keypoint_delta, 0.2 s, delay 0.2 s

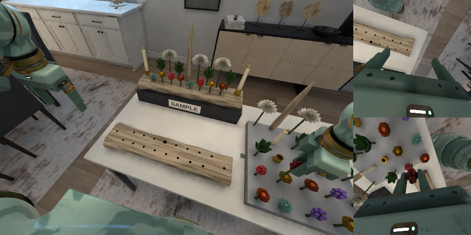R 345 387 143, 0 100 0, -57 0 -82, 28. L -340 290 300, 0 100 0, -97 0 25, 110. Base. Head 15 50. Camera 599, 0 76 64, 100 0 0

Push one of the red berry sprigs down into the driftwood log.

R500500500497500496502500504 B491594558
